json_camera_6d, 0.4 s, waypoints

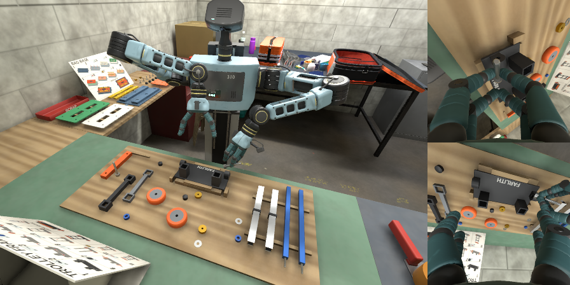R -63 -40 803, -4 97 22, 100 5 -4, 112, tips 19 -66 131, 19 66 131, -19 66 131, -19 -66 131. L 65 77 840, -49 83 28, -44 4 -90, 3, tips 19 7 131, 19 -12 131, -19 -6 130, -19 6 130. Base. Camera 652, 3 -81 -58
{"right": {"position": [-0.063, -0.040, 0.803], "rotation": [0.050, -0.219, 0.974, 0.998, 0.052, -0.040], "gripper": 0.112, "thumb": [0.019, -0.066, 0.131], "index": [0.019, 0.066, 0.131], "middle": [-0.019, 0.066, 0.131], "ring": [-0.019, -0.066, 0.131]}, "left": {"position": [0.065, 0.077, 0.840], "rotation": [0.753, 0.563, -0.340, -0.438, 0.044, -0.898], "gripper": 0.003, "thumb": [0.019, 0.007, 0.131], "index": [0.019, -0.012, 0.131], "middle": [-0.019, -0.006, 0.130], "ring": [-0.019, 0.006, 0.130]}, "base": [0.000, 0.000, 0.000]}

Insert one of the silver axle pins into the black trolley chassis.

{"right": {"position": [-0.063, -0.039, 0.803], "rotation": [0.050, -0.220, 0.974, 0.998, 0.052, -0.040], "gripper": 0.112, "thumb": [0.019, -0.066, 0.131], "index": [0.019, 0.066, 0.131], "middle": [-0.019, 0.066, 0.131], "ring": [-0.019, -0.066, 0.131]}, "left": {"position": [-0.001, 0.095, 0.853], "rotation": [0.550, 0.830, -0.094, -0.288, 0.083, -0.954], "gripper": 0.000, "thumb": [0.019, -0.002, 0.127], "index": [0.019, 0.003, 0.125], "middle": [-0.019, 0.004, 0.125], "ring": [-0.019, -0.004, 0.125]}, "base": [0.000, 0.000, 0.000]}
